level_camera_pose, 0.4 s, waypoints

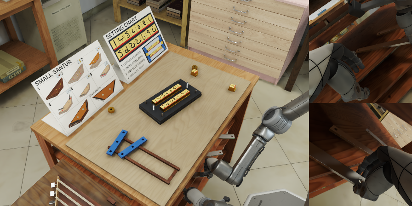R 282 1373 867, 0 100 0, -6 0 100, 22, tips 16 33 133, 24 71 135, 6 71 135, -11 44 64. L 181 1336 695, -7 97 21, 62 21 -75, 47, tips 13 -19 134, 25 -82 135, 7 -82 135, -11 -43 71. Base. Camera 1843, 0 70 72, 100 0 0
R570843467500600500494500600022t500500500i500500500m500500500r500500500 L545834424493597521562521425047t500500500i500500500m500500500r500500500 B500500500

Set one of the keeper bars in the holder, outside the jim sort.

R571843467501600500494500600007t504537483i498482493m499482493r500501497 L545834424492597521562521425047r500500501
